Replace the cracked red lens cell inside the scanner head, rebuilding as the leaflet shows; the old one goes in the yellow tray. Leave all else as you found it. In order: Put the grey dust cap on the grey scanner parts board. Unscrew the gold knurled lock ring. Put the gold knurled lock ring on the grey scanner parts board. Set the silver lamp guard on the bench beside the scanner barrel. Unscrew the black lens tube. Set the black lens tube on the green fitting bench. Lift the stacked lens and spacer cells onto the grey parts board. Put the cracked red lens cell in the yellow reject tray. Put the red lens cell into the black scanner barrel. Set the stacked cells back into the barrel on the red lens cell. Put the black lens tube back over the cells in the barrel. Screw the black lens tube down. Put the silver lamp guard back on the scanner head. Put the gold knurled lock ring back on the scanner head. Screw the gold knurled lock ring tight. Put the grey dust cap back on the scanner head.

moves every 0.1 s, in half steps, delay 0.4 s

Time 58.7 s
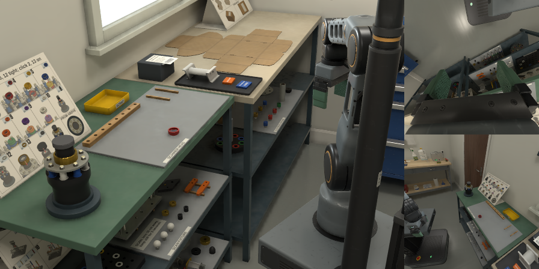C528 R584653582500600501429501429094e582588498

hold
R500496500
R500484500e500484500
R500470500e500468500
R500460500e500460500
R500450500e499460498
R500450500e499460498
R500456500e500460500
R500462500e500460500
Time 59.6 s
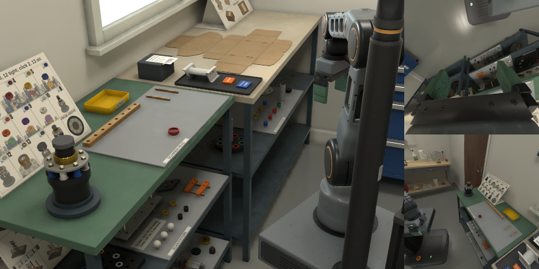C528 R584648582500600501429501429094e582585498

R500462500e500460500
R500460500e500460500
R500460500e500460500
R500462500e500460500
R500462500e501460502
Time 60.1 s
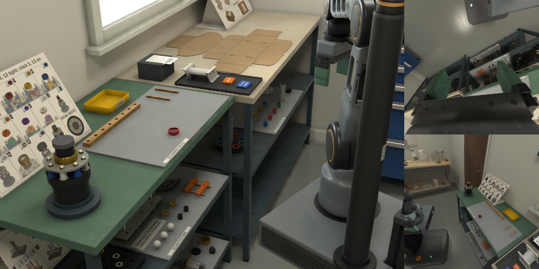C528 R584636582500600501429501429094e582573498

R500466500e499460503
R500476500e499462503
hold
hold
hold
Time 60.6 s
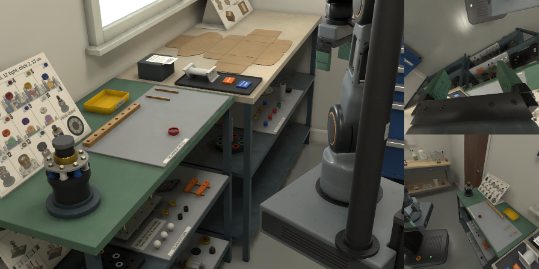C528 R584625582500600501429501429094e582562498

hold
hold
B500500499
B502500493
B505500482
R499500503 B508500469
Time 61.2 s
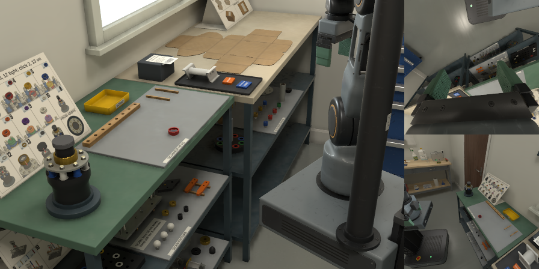C528 R584623582500600501429501429094e582558498

B511500458
B514499448
B516499440
R501500502 B518499434
B520499429
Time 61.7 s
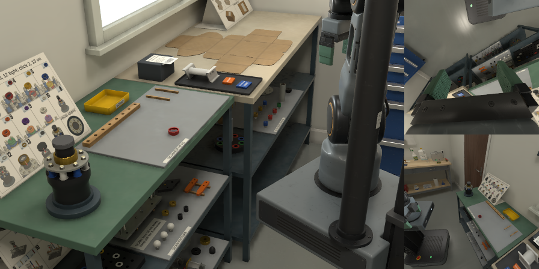C528 R587623584500600501425501434094e580558500

B521499425
R500500500 B521498423
B520498423
B520498425
B519499431
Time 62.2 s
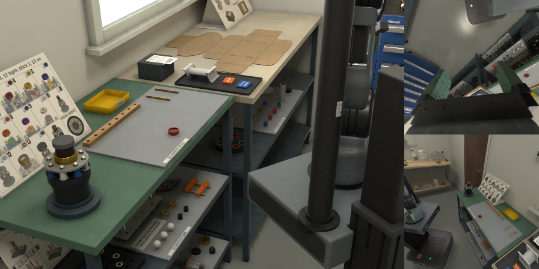C528 R601623591501600501411501454094e575558510

B518499437
B516499444
B513499452
B510499463
B507499474
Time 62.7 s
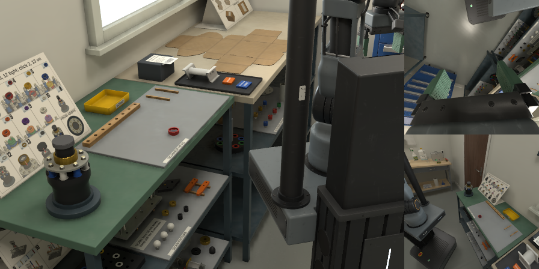C528 R619623594501600500402501481094e571558524

B504499486
R498500501 B502500498
B503500508
B506500517
B510500526
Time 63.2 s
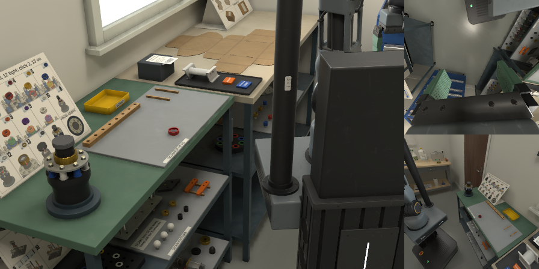C528 R628623593501600500400501496094e570558532

B514500534
B518500543
B521501551
B523501558
B526501564
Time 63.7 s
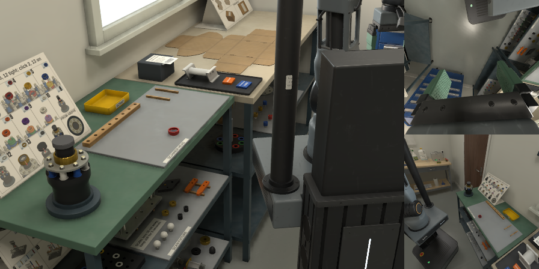C528 R624623599501600501400501490094e570558535

B529502569
B531502575
R497500501 B532502578
B533503581
B534503584
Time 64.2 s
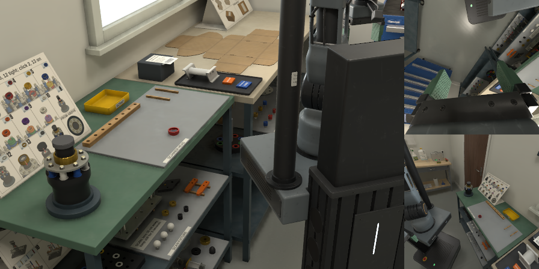C528 R607623619501600501405501470094e567558544

B535503583
B535503581
B534503581
B533503578
B532503574
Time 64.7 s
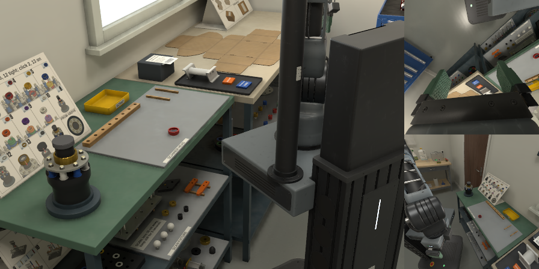C528 R576623640501600501418501443094e560558557

B530502569
B528502564
B525502560
B522502553
B520502545
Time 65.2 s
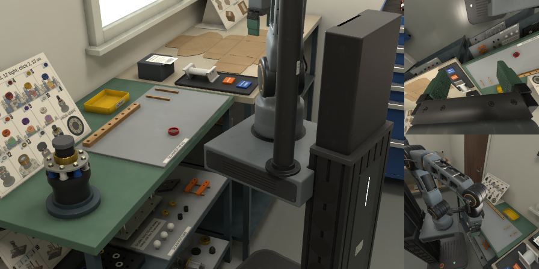C528 R539623652500600501438501421094e549558568

B517501537
B513501529
R502498500 B509501521
B505501514
R502500502
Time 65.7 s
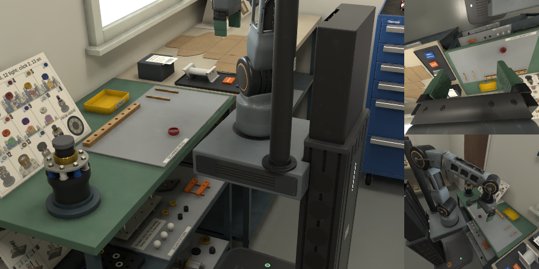C528 R513623653500600501456501410094e540558573

hold
hold
hold
R477496474500502500500 B500500500
R455492445500502500474
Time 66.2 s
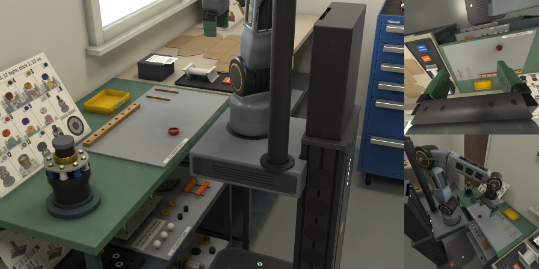C528 R506623652500600501461501408094e536558574

R439488428500504500500
R434488423
R432490421498504500500
R432490419498506500500
R430490420500506500500
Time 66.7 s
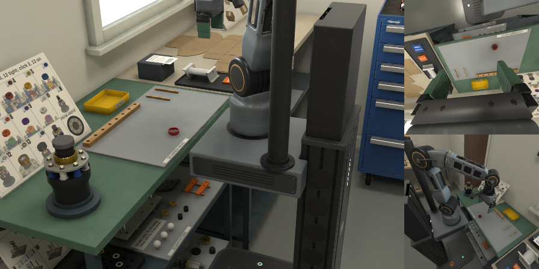C528 R500621645500600501460501408094e539558572

R430492420498506500500
R430492420498506500500
R430494420498506500500
R430494420498506502500
R430496420498506502500
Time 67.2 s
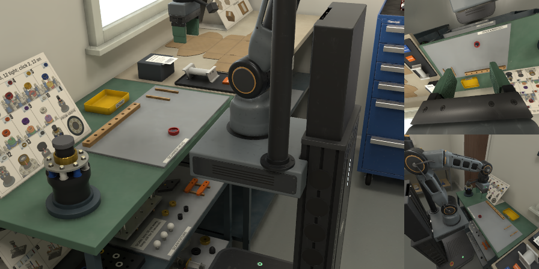C528 R481619623501600502455502411068e550560574

R430496420498506500500
R430498420498506500500
R430500420498506502500
R430502420500506502500
R430502420500506500500
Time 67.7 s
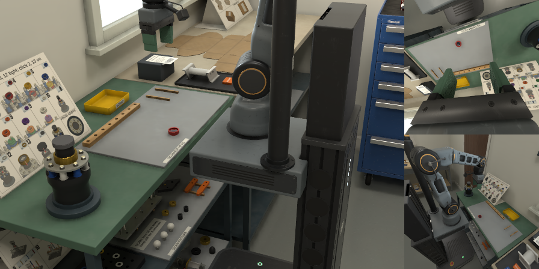C528 R462617600500600501450501413068e546558585

R429504418498506500500
R429508418498506502500
R430510420498506502500
R430512420498506500500
R430516420498506500500
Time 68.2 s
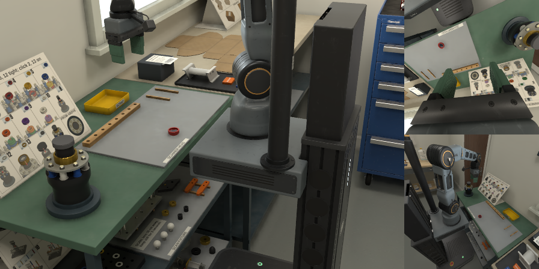C528 R443617578501600501445501417068e528556588

R430522420
R432528421498504502500
R435538425498506502500
R437546428500506502500
R446562439500504500500
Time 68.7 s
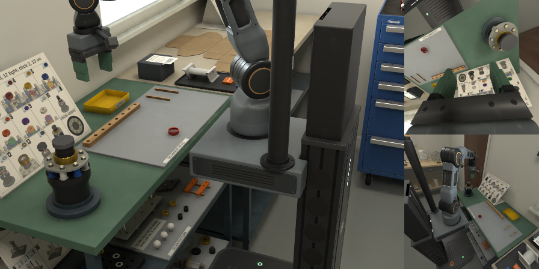C528 R425620556501600500440501420068e507560581

R458576453498504500500
R477578474
R490570492
R498542498
hold
